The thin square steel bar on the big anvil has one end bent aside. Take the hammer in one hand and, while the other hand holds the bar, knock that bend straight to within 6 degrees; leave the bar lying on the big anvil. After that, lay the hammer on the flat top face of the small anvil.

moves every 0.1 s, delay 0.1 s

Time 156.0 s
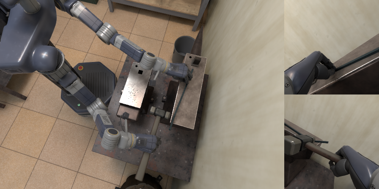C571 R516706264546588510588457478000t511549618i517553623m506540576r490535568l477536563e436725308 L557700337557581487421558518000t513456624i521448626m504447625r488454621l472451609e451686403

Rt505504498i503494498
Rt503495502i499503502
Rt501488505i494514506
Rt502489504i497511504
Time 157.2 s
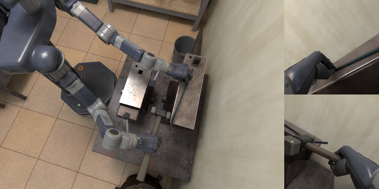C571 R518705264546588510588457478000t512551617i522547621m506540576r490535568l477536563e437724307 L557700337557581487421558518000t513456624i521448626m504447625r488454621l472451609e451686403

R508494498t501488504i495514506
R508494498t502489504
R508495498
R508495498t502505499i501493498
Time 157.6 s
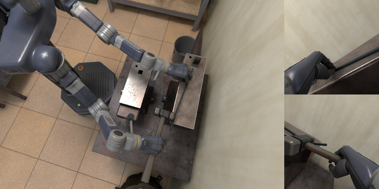C571 R522705263545588510588457478000t513541621i518559626m506539576r490535568l477536563e439722306 L557700337557581487421558518000t513456624i521448626m504447625r488454621l472451609e451686403

R508495498t503521491i502477489
R508495498t506532483i506468480
R507495498t505524487i505477486
R507495499t505513493i503486493
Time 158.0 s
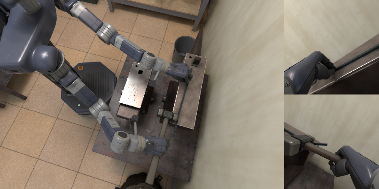C571 R527705261546588510588457478000t510549618i517551622m506539576r490535568l477536563e441719305 L557700337557581487421558518000t513456624i521448626m504447625r488454621l472451609e451686403

R504495500t506504498i503495499
Rt504495502i499507503
R498495500t501488505i495516507
Rt502489504i497513505 Lt502497499i500504499
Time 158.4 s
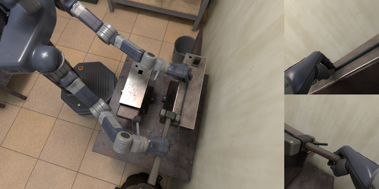C571 R529705261546588510588457478000t511550618i521549622m506540576r490535568l477536563e442718305 L557700337557581487421558518000t513456624i521448626m504447625r488454621l472451609e451686403

hold
Rt502506498i501493497
Rt503522490i503476488
Rt505532483i505468480
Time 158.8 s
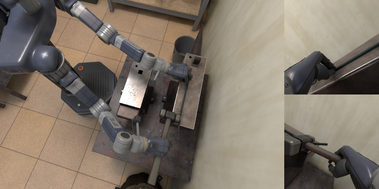C571 R529705261546588510588457478000t514544620i519554624m506540576r490535568l477536563e442718305 L557700337557581487421558518000t514457624i521448626m504447625r488454621l472451609e451686403

Rt505523488i507478487 Li500503499
Rt505513493i505486493
Rt505504498i503495498 Lt501497499
Rt503494502i498505502
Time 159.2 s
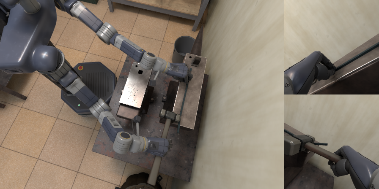C571 R529705261546588510588457478000t512552617i523546620m506540576r490535568l477536563e442718305 L557700337557581487421558518000t514457624i522449626m504447625r488454621l472451609e451686403

Rt501488505i495516507
Rt502489504i497512505
hold
Rt502506497i501492496
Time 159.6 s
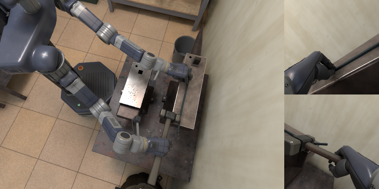C571 R529705261546588510588457478000t513541621i518559626m506540576r490535568l477536563e442718305 L557700337557581487421558518000t513457624i522449626m504447625r488454621l472451609e451686403

Rt503522490i503476488
Rt505531483i505469480
Rt505524487i507477486 Li500502499
Rt505514493i504484492
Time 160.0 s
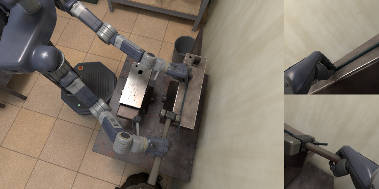C571 R529705261546588510588457478000t510548618i517552623m506540576r490535568l477536563e442718305 L557700337557581487421558518000t513457624i522449626m504447625r488454621l472451609e451686403

Rt505505498i503493498 Lt501497498i500501499
Rt504497501i502501502
Rt503491503i502507503
hold
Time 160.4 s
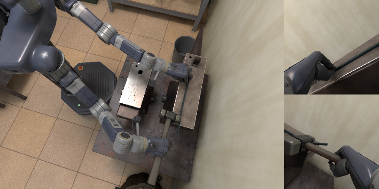C571 R529705261546588510588457478000t513546619i519555625m506540576r490535568l477536563e442718305 L557700337557581487421558518000t513458624i522451625m504448625r488454621l472451609e451686403

Rt501502499i500496498
Rt503520491i502479490
Rt505532483i505468480
Rt504523488i500479487 Lt501497499i500499500
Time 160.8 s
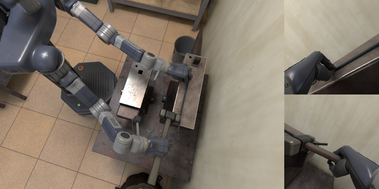C571 R529705261546588510588457478000t514551617i524547621m506540576r490535568l477536563e442718305 L557700337557581487421558518000t513458623i522451625m504448625r488454621l472451609e451686403

Rt503506498i499499500
Rt504499501i501506505m501501495
Rt503493503i500513507
Rt501487505i499516507
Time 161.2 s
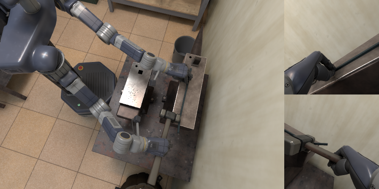C571 R528705261546588510588457478000t512554616i520544620m506540577r490535568l477536563e442718305 L557700337557581487421558518000t513459624i522451625m504447625r488454621l472451609e451686403

Ri499514506
Rt502489504i500513505
Ri500504502
Rt502513495i502486494r501503494
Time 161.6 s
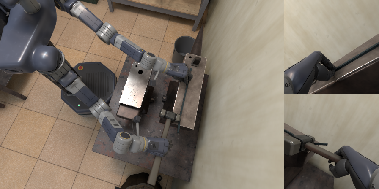C571 R529705261546588510588457478000t512542621i520559627m506540577r490535568l477536563e442718305 L557700337557581487421558518000t513459624i522451625m504448625r488454621l472451609e451686403

Rt504527487i504472484r501502494
Rt506529484i504471481
Rt506518490i504482489
Rt506508496i503499500
